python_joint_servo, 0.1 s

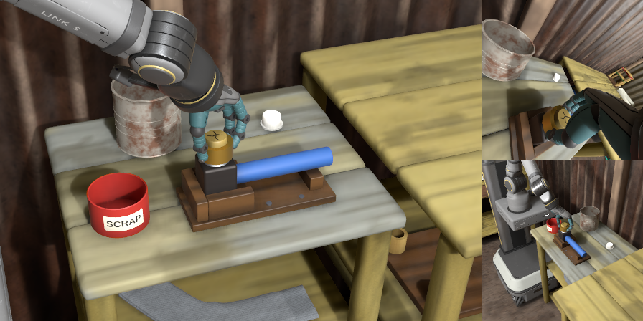R joints -15 5 -17 121 45 31 -69, 468 58 102, -1 -1 -100, 84 54 -2, 37, tips 14 15 105, 14 65 105, 2 63 105. Torso joints 340. Base. Camera 213 -709 666, 29 76 -59, 94 -35 1
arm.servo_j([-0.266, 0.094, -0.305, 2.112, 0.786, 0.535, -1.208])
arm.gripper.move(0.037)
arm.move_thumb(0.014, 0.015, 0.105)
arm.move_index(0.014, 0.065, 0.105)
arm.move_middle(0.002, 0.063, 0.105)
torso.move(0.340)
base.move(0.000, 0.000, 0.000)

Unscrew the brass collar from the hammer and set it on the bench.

arm.servo_j([-0.131, 0.275, -0.280, 1.883, 0.871, 0.988, -1.777])
arm.gripper.move(0.022)
arm.move_thumb(0.014, 0.058, 0.085)
arm.move_index(0.017, 0.034, 0.094)
arm.move_middle(0.004, 0.048, 0.100)
